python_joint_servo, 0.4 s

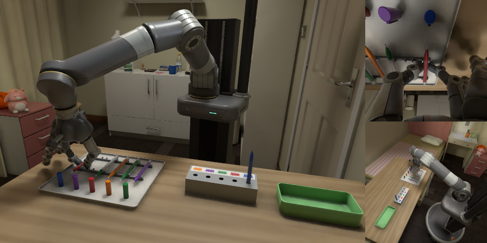R joints -15 59 -49 74 7 88 17, 649 -169 30, -23 -9 -97, 23 -97 3, 7, tips 0 -17 176, 30 108 169, 0 13 178, -30 107 171. Torso joints 627. Camera 1128 422 406, -85 -42 -32, -45 89 2
arm.servo_j([-0.260, 1.030, -0.858, 1.298, 0.118, 1.540, 0.302])
arm.gripper.move(0.007)
arm.move_thumb(0.000, -0.017, 0.176)
arm.move_index(0.030, 0.108, 0.169)
arm.move_middle(0.000, 0.013, 0.178)
arm.move_ring(-0.030, 0.107, 0.171)
torso.move(0.627)

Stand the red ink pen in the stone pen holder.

arm.servo_j([-0.250, 0.951, -0.852, 1.327, 0.112, 1.551, 0.252])
arm.gripper.move(0.000)
arm.move_thumb(0.000, -0.012, 0.174)
arm.move_index(0.030, 0.099, 0.175)
arm.move_middle(0.000, 0.006, 0.175)
arm.move_ring(-0.030, 0.110, 0.169)
